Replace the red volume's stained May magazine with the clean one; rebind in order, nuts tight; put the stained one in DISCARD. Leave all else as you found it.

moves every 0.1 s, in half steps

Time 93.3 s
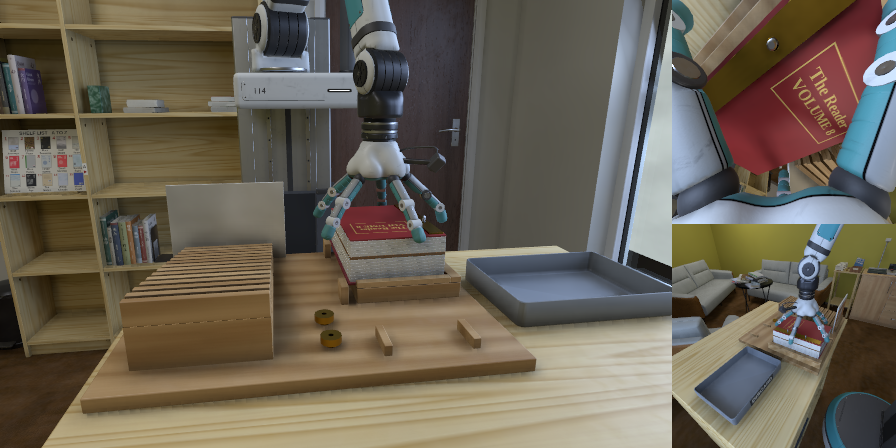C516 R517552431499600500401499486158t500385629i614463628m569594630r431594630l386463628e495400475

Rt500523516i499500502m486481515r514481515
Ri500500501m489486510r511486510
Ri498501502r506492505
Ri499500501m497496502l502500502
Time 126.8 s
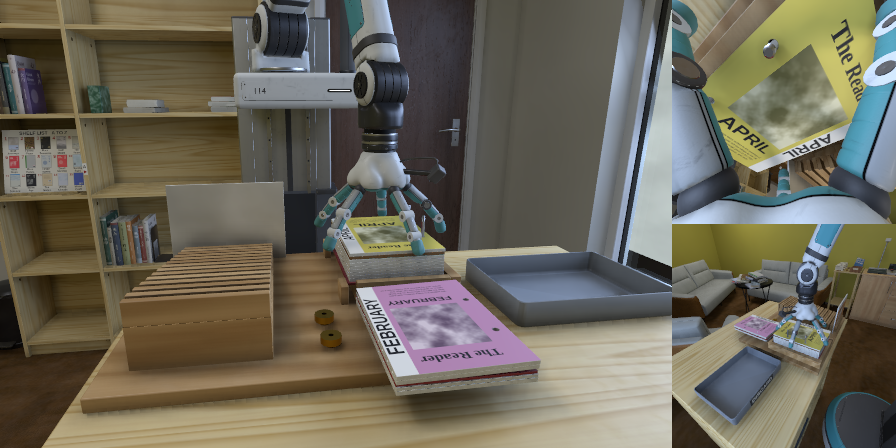C516 R517557431499600501401499485158t500386630i611464630m569594630r431594630l387463628e496403473

Ri502499498
R497500503
R497504503498500501500i503499498
R497508503499500503500i503499498
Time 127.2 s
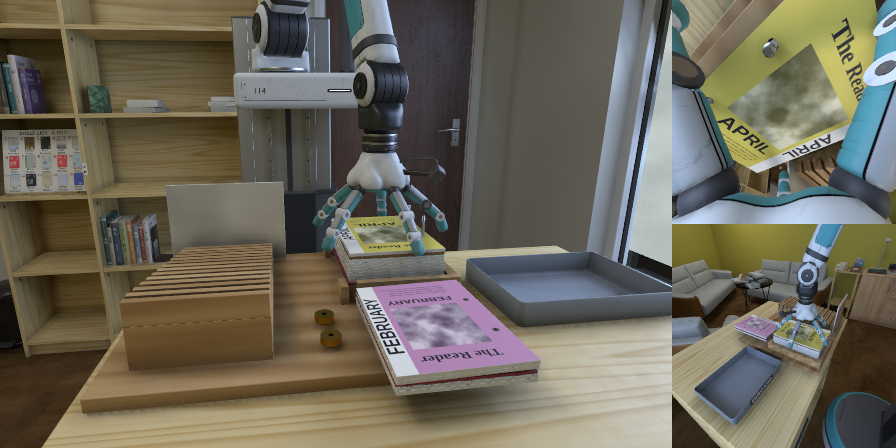C516 R517557431499600500401499485158t500383627i612464629m569594630r431595629l387463628e496403473

R497508503499500503500
Rl501501501
Ri498500501l502501501
Rl503501502
Ri497501502l501500501
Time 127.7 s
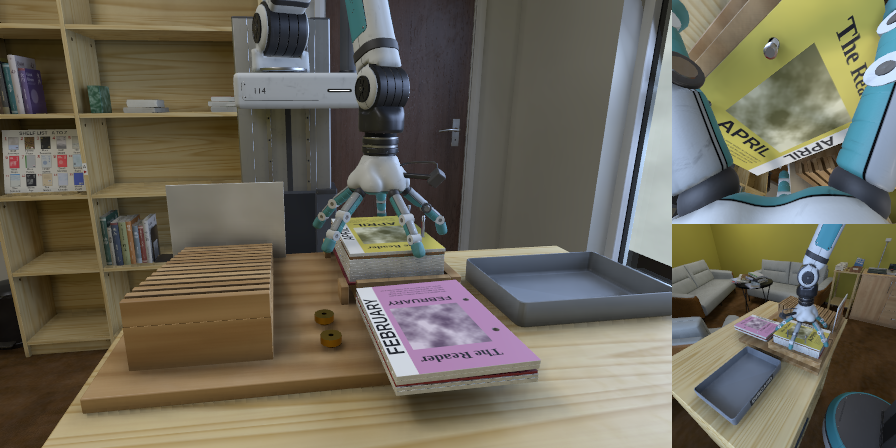C516 R517558431498600500401498485158t500383627i614463627m569594630r431595629l387464628e497404473

Rt500503503m499499502r501498502
Rt500511510i499500501m494492508r506491509l501500501
Rt500518514i499500501m488483514r512483514l501500501
Rt500520515m486480515r514481515l500499500
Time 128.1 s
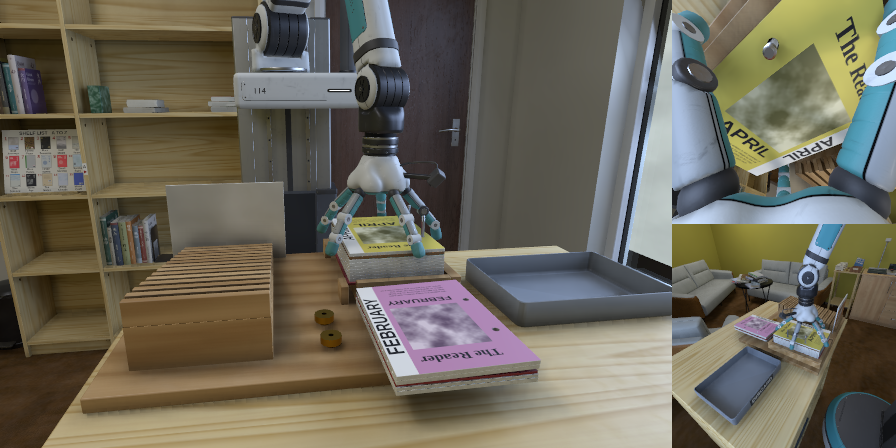C516 R517558431498600499401498485158t500393636i614463627m564588636r436588636l385463627e497404473

Rt500517510i499500501m489485510r511485510
hold
Rt500504502l501501502
Rt500503501i498500502m497496502r503496502l503501503
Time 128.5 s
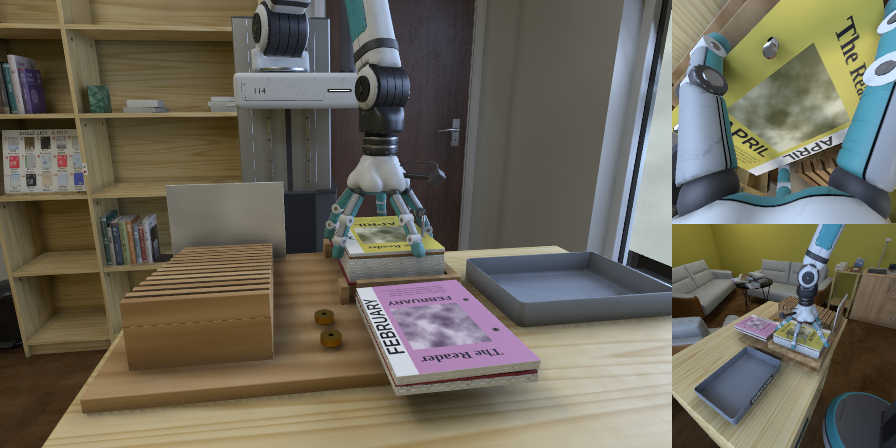C516 R516558431498600499401498485158t500407645i615463627m555575645r446575645l385463627e497404473

Rt500506503i498501503m496494503r504494503
Rt500510504i497501503m495492504r505492504l505502505
Ri496501504
Ri494502505m496493503l505502505
R496500502i494502505r503493503l506502505
R496498500
R496496500i496501504
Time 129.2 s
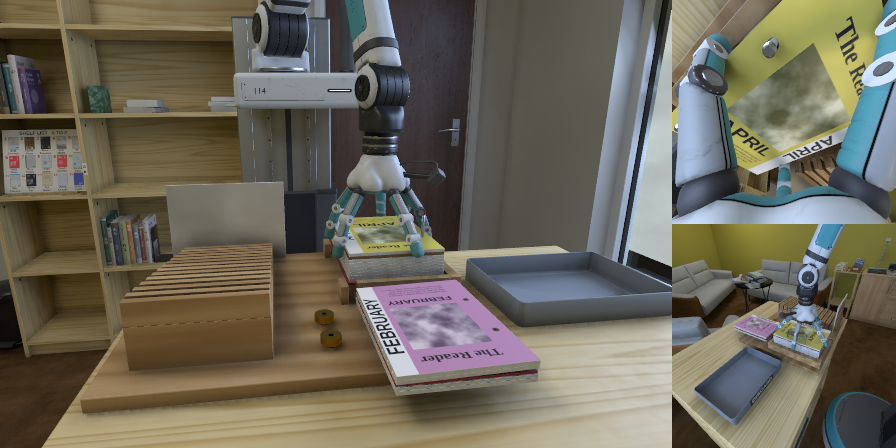C516 R516558431498600500401498485158t500408646i614464628m553574646r447574646l386464628e497404473

R498490501t500510504m496492503r503492503
R498484501t500511504m496491503r504491503l504501504
R498482501t500512504i494501505l504501504
R498482501t500512504i494501505m496490504r504491504l505501504
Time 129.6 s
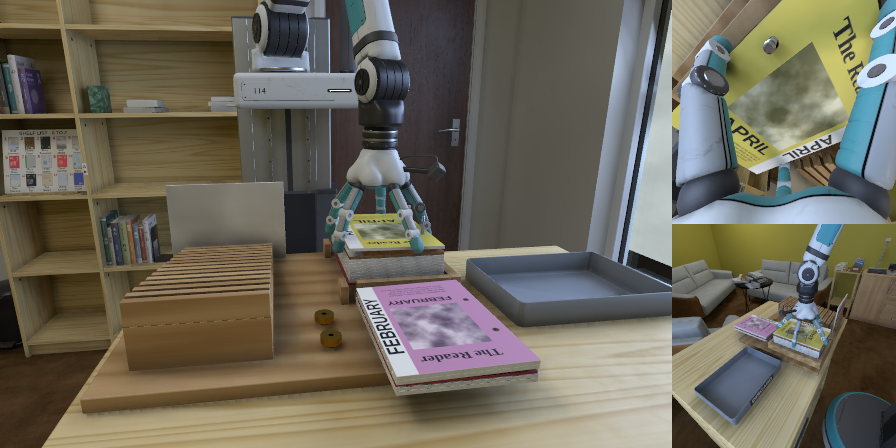C516 R516555431498600500401498485158t500410646i613464629m552573646r448573646l387464629e496402474

Rt500513504r504490504l506501505
R499494503t500514504i494502505m495489504r505489504
hold
Rt500516504m494487504r506487504
R496496502m494486504r506487504
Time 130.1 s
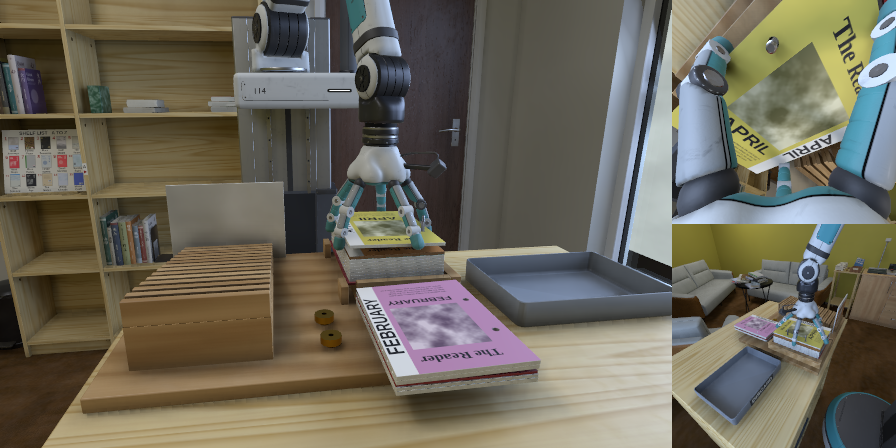C516 R516554431498600500401498485158t500410646i612464629m551572647r448572647l388464630e496401474

R496486502t500518505m494485505r506486505
R496476502t500519505r506485504
R499470503t500520506m494484505r507485505
R499472503t500521506m493483505r507484505
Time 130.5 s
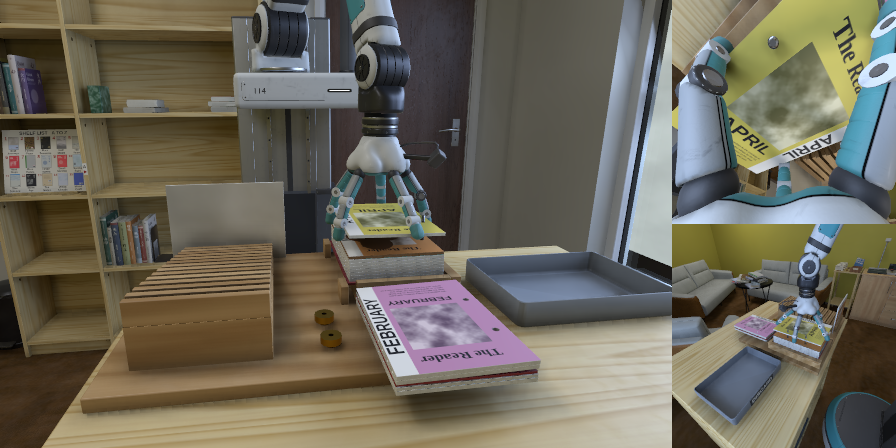C516 R516550431498600500401498485158t500411646i612464629m551572647r449572647l388464630e495399476

R498472501t500522506m493482505r507483505
R498472501t500524505m493481505
R498470501m492480505r508481505l506502505
R498470501t500526505m492479505r508480505
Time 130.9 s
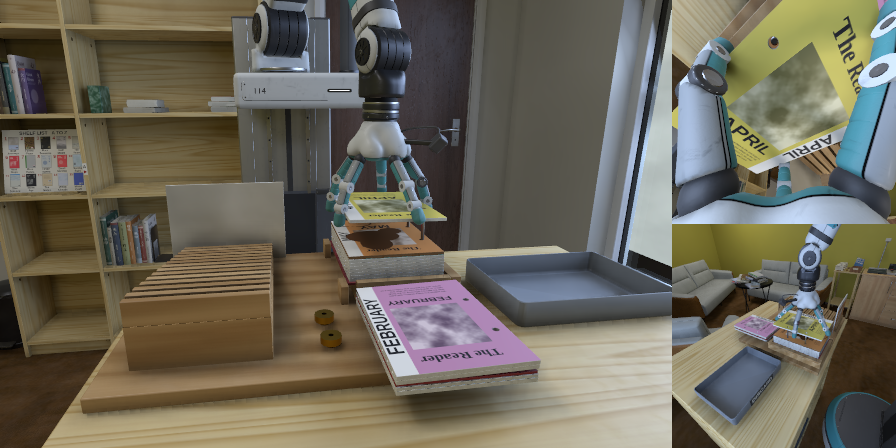C516 R516544431498600499401498485158t500411646i612464629m551572647r449572647l388464630e493395480

R504464500
R516458497t500527506m492478505r509479505
R546470490t500529506m492477505r509478505
R576488483
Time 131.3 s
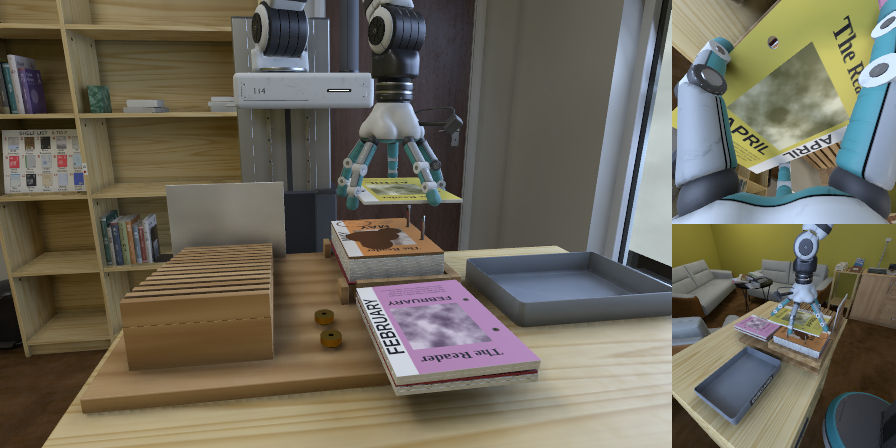C516 R521537430498600499401498485158t500411646i612464629m550571647r450571647l388464630e494392483

R596498478t500531506m491476505r509477505
R599498477501500497500t500532506m491475506r509476506
R600496479t500533506m491474506r510475506
R600496479t500535506m490473506r510474506
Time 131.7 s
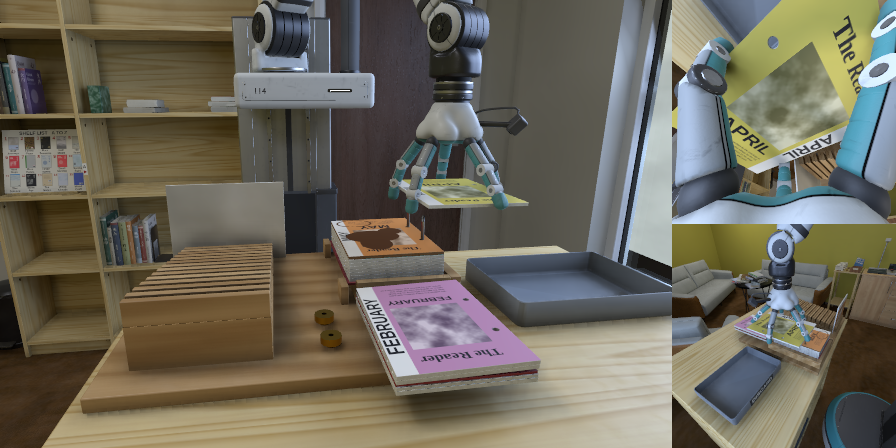C516 R546537424498600500401498485158t500411646i612464629m550571647r450571647l388464630e504399481

R599496477m490471506r511473506
R599498477t500537506r511472506
R599498477t500538506m489470506r511471506
R597500478498500496500t500539505m489469505r511470505
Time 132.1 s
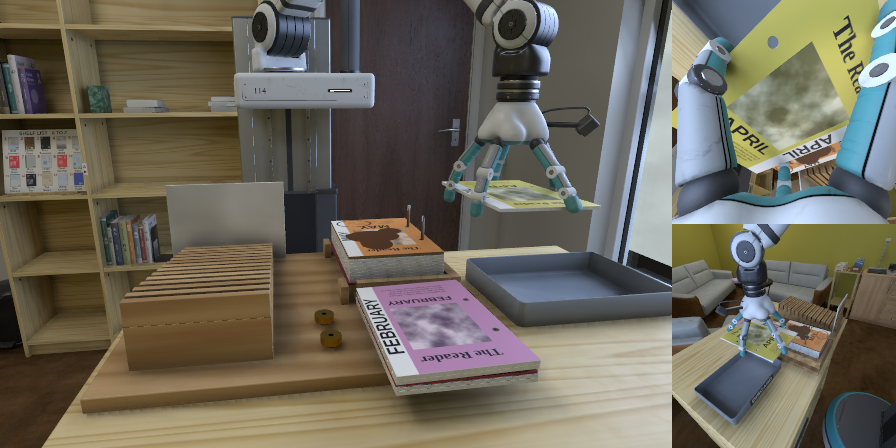C516 R569538419498600500401498485158t500411646i612464629m550571647r450571647l388464630e515411479

R586514481t500540505m489468505r512469505
R568532485t500541505m488467505r512468505
R546550490
R530562493t500543505m488466505r512467505
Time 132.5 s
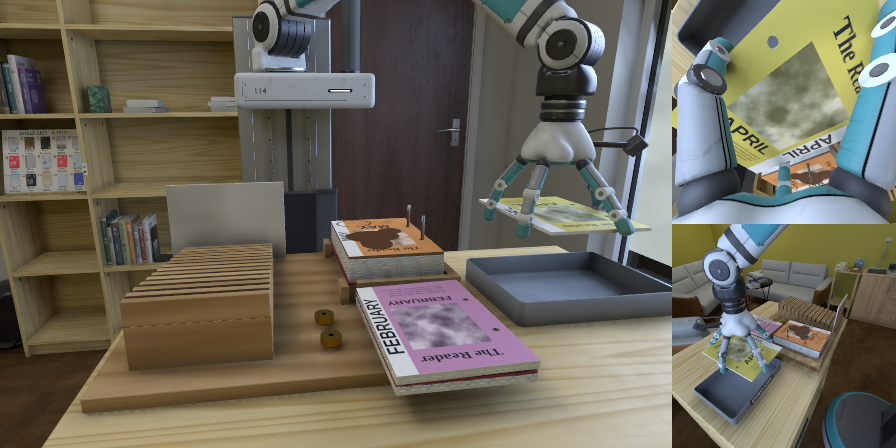C516 R583547415499600500401499486158t500411646i612464629m550570647r450570647l388464630e523425477

R521568497
R517566499t500545505m488464505r513466505
R514558498499502498500
R512548497t500547504m487462505r513464505
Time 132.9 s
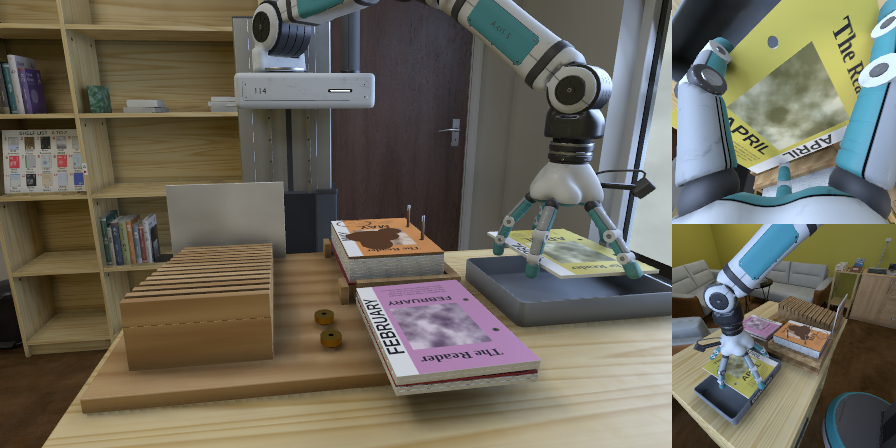C516 R587560414499600500401499486158t500411646i612464629m550570647r450570647l388464630e527440475

R506526499499500498500t500548504r513463505
R501506502t500549504m486461505r514462505
Rt500550503m486460504
Rt500552503m486459504r514461504
Rm486458504r514460504
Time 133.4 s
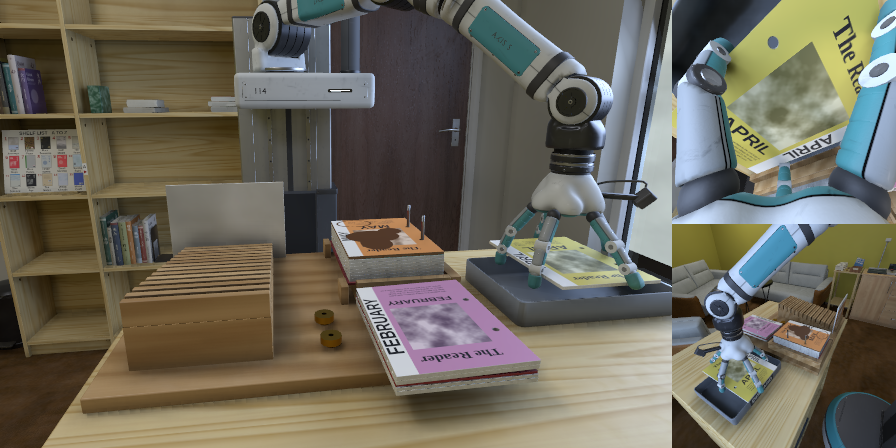C516 R588564414500600500401500486157t500412646i612464629m550570647r450570647l388464630e527444475

Rt500553503r515459504
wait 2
R496472502t500554502m486457504r513459504
R496446502
R498426501
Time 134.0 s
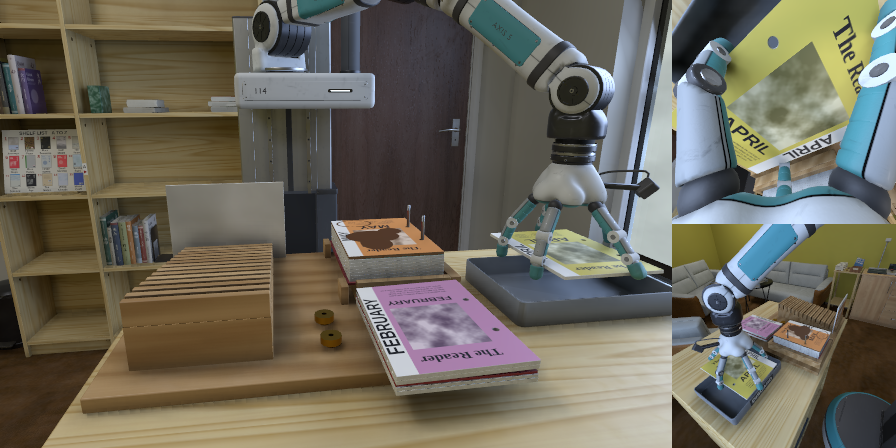C516 R588558414500600500401500486157t500412646i612464629m550570647r451570647l388464630e527439475

R495420504
R481420506m488457504r512459504
R461430511
R433454517
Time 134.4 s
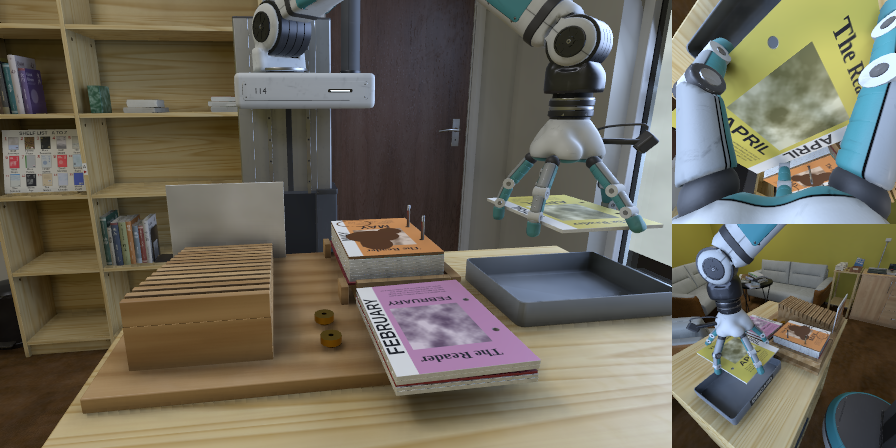C516 R584542415500600499401500486157t500412646i612464629m550570647r451570647l388464630e523425478

R411480523
R400494526m489457504r511459504
R397496525
R400496526
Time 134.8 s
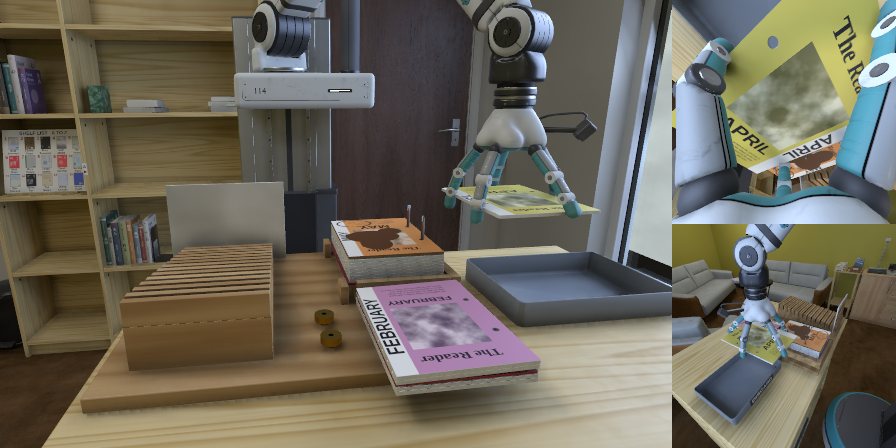C516 R563540420500600500401500486157t500412646i612464629m550570647r450570647l388464630e513409479

R400498526t500555503r510459504
R400498526
R400496526
R400496526500498500500m490457504r509459504
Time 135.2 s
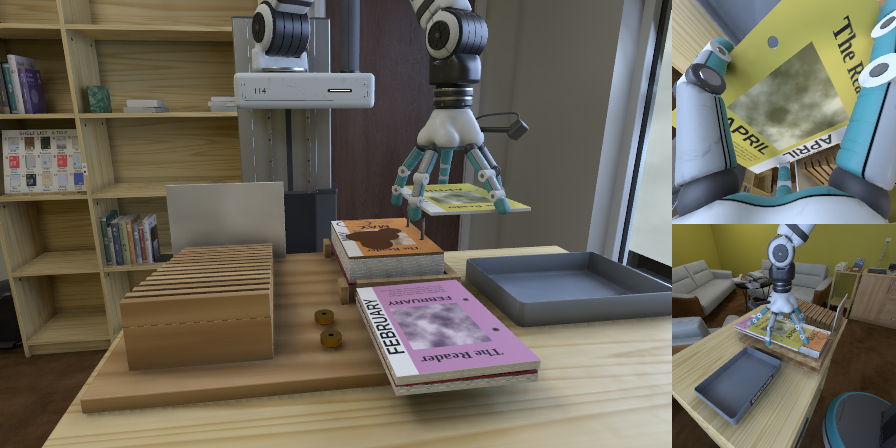C516 R542540425500600500401500486157t500412646i612464629m550570647r450570647l388464630e503400481

R398498527
R400500526
R409506522501500502500m491457504r508459504
R437520516
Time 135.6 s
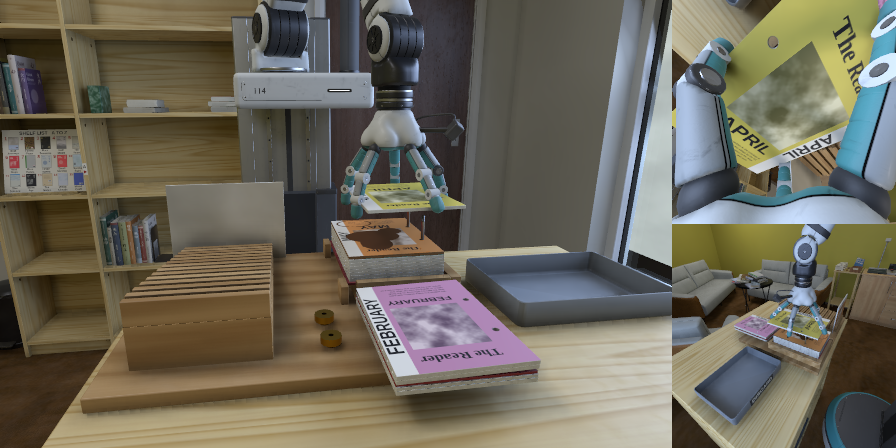C516 R523540430501600500401501485157t500412646i612464629m550570647r450570647l388464630e494393481

R467532510
R487524506
Rt500556502m492457503r507459503
hold
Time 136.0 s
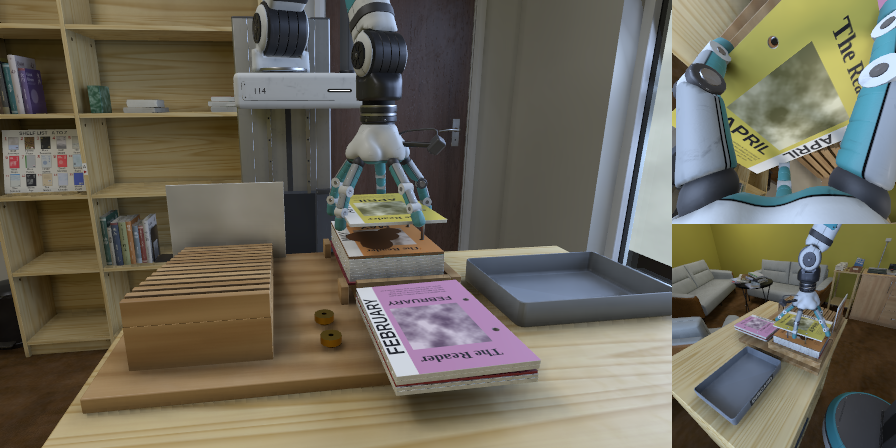C516 R516546431500600500401500485157t500412646i612464629m550570647r450570647l388464630e493395479

hold
hold
hold
R498500501m493457503r506459503
R498504501
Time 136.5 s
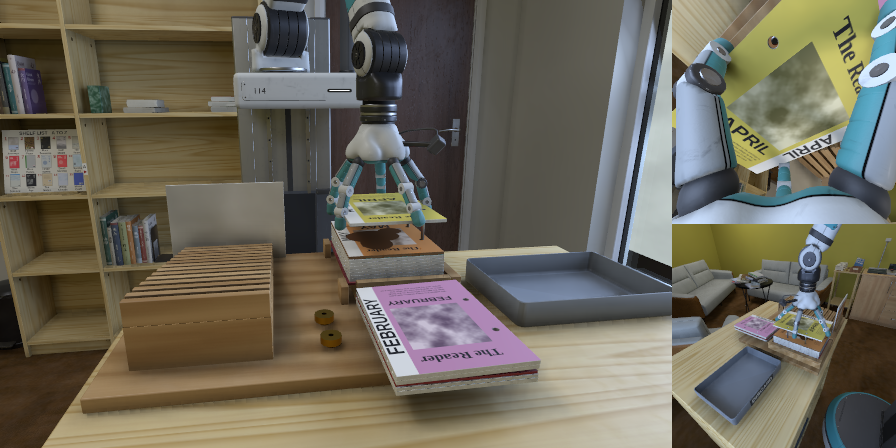C516 R516546431500600500401500485157t500412646i612464629m550570647r450570647l388464630e493396479

R498506501
R498506501
R498504501
R499504503
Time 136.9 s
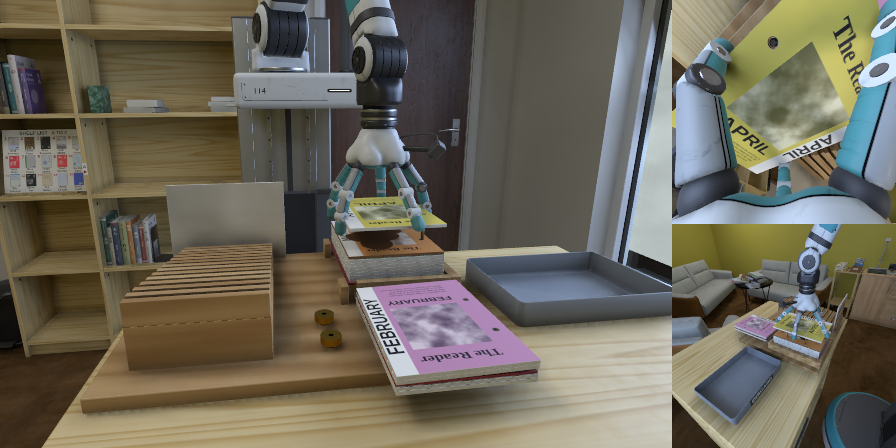C516 R516548431500600500401500485158t500412646i612464629m550570647r450570647l388464630e494397478

R499506503m494457503r505459503
R498506501
R496508502
R496508502
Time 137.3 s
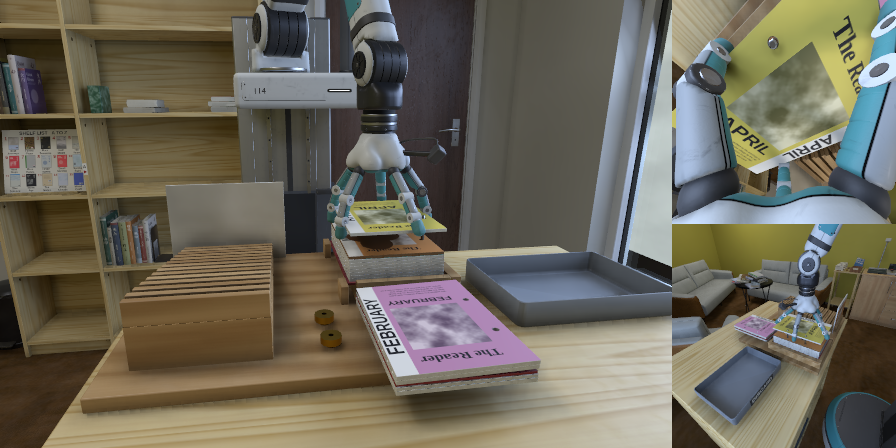C516 R516550431500600500401500485158t500412646i612464629m550570647r450570647l388464630e494398477

R498508501
R498508501m495457503r504459503
R499508503
R499508503
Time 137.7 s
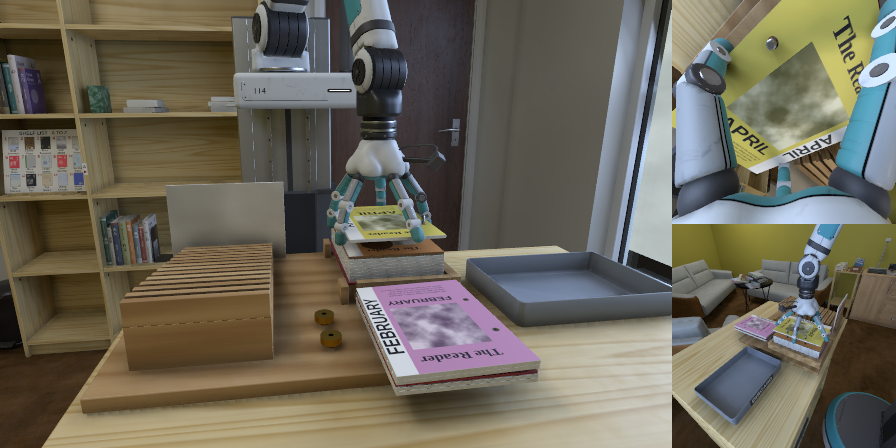C516 R516552431500600500401500485158t500412646i612464629m551570647r449570647l388464630e495400475

R499508503
R496508502
R496510502
R499512503501500497500
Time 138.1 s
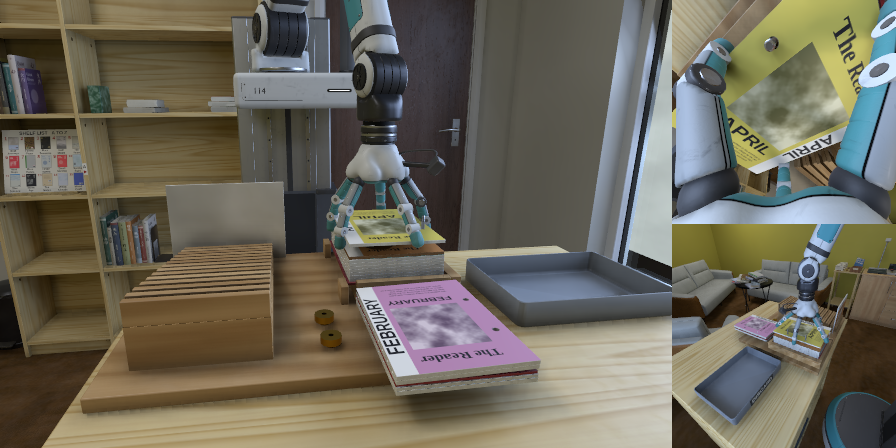C516 R516554431499600500401499485158t500412646i612464629m551570647r449570647l388464630e495401474

R499512503m496456503r504459504
R499514503
R499512503
hold
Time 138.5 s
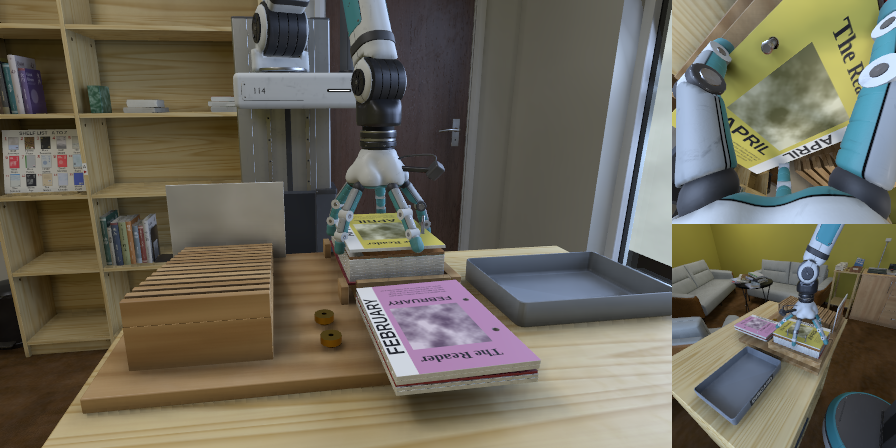C516 R516556431500600500401500486158t500412646i612464629m551571647r449571647l388464630e496402473

hold
hold
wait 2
Rt500548504m499465504r503464504
Rt500528504i496501503m500476504r500477504l504501503
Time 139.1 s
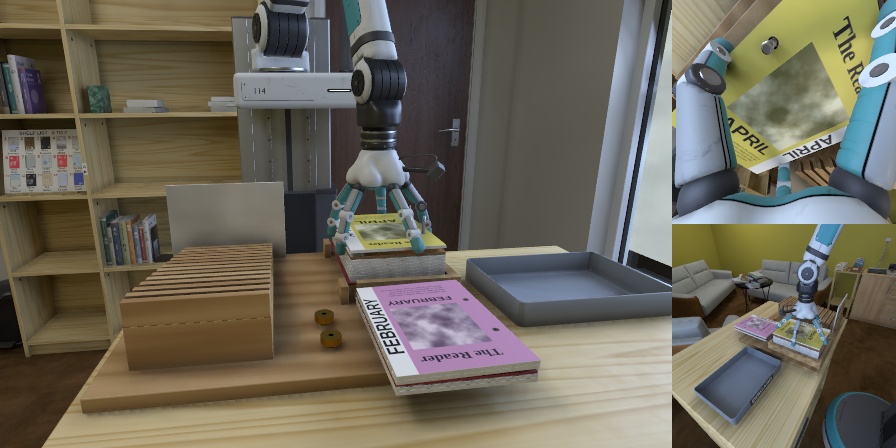C516 R517556431501600500401501485158t500412646i612464629m551571647r449571647l388464630e496403473

Rt500503500i498500501m507504497r490502497l502500501
Rt500480488i500499500m515518488r485518488l500499500
Rt500474483i500499500m514519488r486519488l500500499
Rt500476484i500500499m513520485r489521485
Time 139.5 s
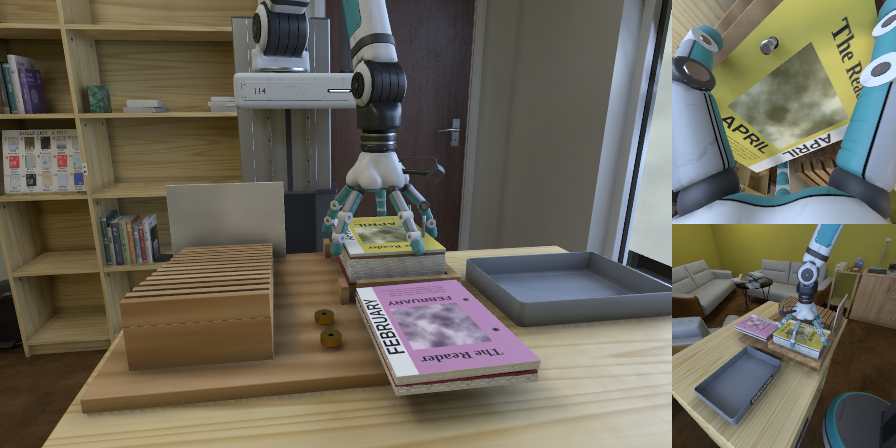C516 R517557431500600500401501485158t500395637i613463629m563584639r437584639l388464629e496403473

Ri500500499
Rt500496496
Ri501500499l498499498
hold
